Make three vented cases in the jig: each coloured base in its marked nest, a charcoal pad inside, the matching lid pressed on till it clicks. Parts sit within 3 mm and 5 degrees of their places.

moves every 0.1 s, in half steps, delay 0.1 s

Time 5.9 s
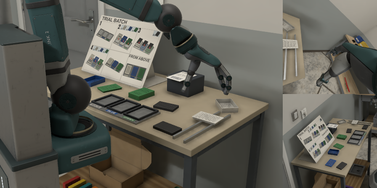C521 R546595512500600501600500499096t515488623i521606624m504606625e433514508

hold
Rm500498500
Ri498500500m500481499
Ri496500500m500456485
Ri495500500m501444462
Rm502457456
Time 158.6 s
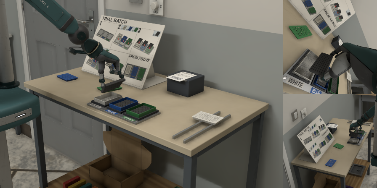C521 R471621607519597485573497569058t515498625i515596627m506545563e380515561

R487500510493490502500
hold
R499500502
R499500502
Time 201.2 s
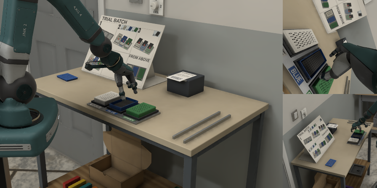C521 R488629594527595487545500589048t516504625i515590626m506543574e418514534

R438500576498466493500t500496500i500504500
R435500576499464492500
R434500578499464492500t500496500i500503500
R430500579499464492500
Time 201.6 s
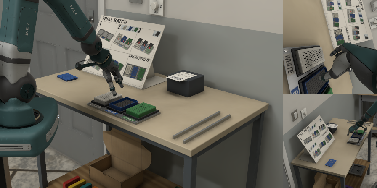C521 R475629610535593492521500598054t516500625i515595626m506543574e417514537

R428502581500466490500t500496500i500504500
R429502584503466490500i500503500
R427502583502466491500t500496500i500504500
R426500584502466491500
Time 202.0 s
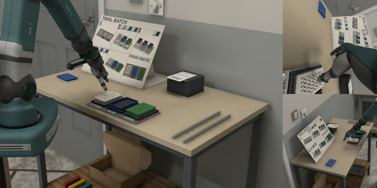C521 R462629627543590502495500600061t515496625i515599626m506543574e417516544

R426500584503468490500t500496499i500503499
R426500584505470491500
R424502583505470491500t500497499i500504499
R425502581505472491500
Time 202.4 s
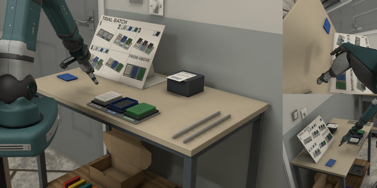C521 R448629645548587514472500596065t515492624i515600626m506543574e415518552

R427502583505474491500t500498500i500504499
R427500583505474491500
R427502583506474489500t500499500
R427502583507476491500
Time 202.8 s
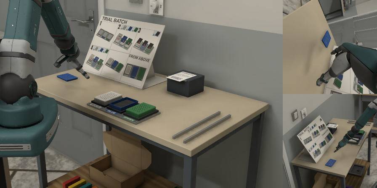C521 R433630663550583526453501588070t515489623i515604624m506543574e413522563

R428502581506478492500t500499500i500502500
R431502578506480492500
R436502572506482492500
R449502554505486494500
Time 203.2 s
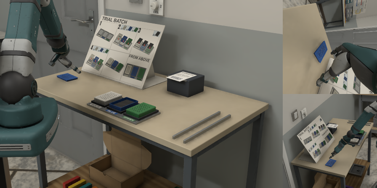C521 R419630680551578537439502580071t515488623i515604624m506544574e409529573

R466500537505490497500
R481500518
R489500507
hold
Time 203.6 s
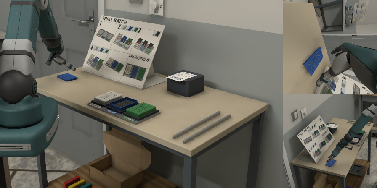C521 R411630689550575543434501575072t515488623i515605624m506544574e406533578

hold
hold
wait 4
R500520500
R502538501
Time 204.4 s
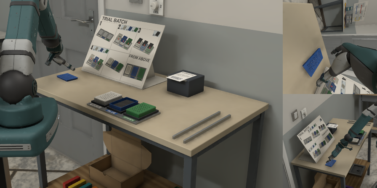C521 R411630690550575543434501575072t515488623i515605624m506544574e406533578

R502544501
R500542500
R498536499
R500528500
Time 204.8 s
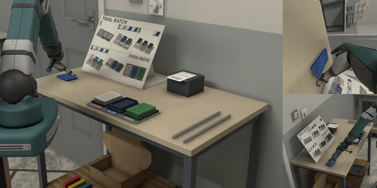C521 R411639690550575543434501575072t515488623i515605624m506544574e406537583

R501514498
hold
R498500499
Rt500507502i500491502
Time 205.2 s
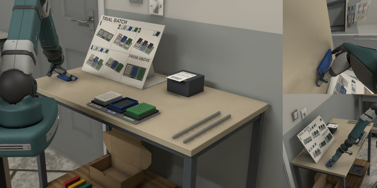C521 R411643690550575543434501575072t515488623i515605624m506544574e406538584

Ri500489502
hold
Rt500502501i500496501
Rt501503501m500500498
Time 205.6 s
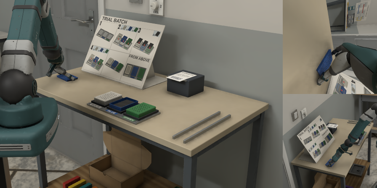C521 R411643690550575543434501575066t515491624i515599625m506544574e406538584

R500498500m500500497
hold
R502496501m500500498
hold
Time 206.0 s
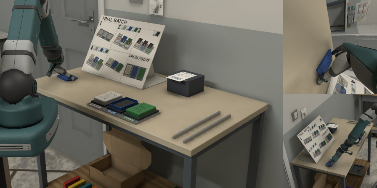C521 R411642690550575543434501575066t515491624i515600625m506544572e406538584

R501496498
R500496500
R500496500
R500496500
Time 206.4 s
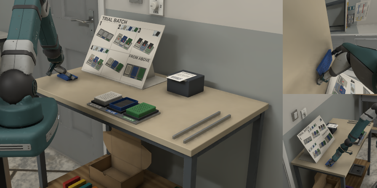C521 R411642690550575543434501575066t516491624i515600625m506544571e406538584

R501496498
R501494498
R500496500
Rt499503501m500500499
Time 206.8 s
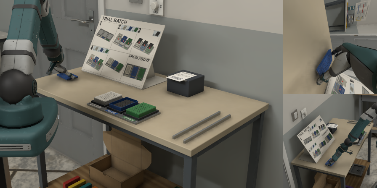C521 R411641690550575543434501575066t516491624i515600625m506544571e406538584

hold
hold
R500472500
R504446495
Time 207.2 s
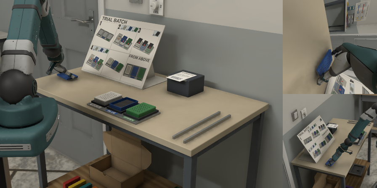C521 R411640690550575543434501575066t515491624i515599625m506544570e406538584

R517436475498506503500
R535442456494512508500
R550458440493518509500
R561476426493522512500
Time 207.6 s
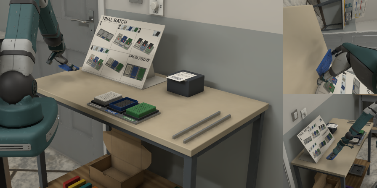C521 R416627683550578538438501579066t515491624i515599625m506544570e407530575

R567486418492526514500
R570490418493528515500
R570492421495530516500
R570494421495532516500
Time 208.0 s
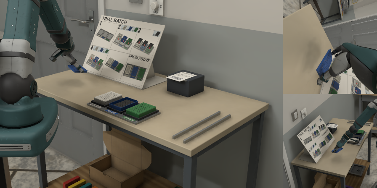C521 R429625665547585525455499589066t515491624i515599625m506544570e411522563

R570494421498532516500
R568496421499532514500
R566498422499534514500
R566498427500534516500
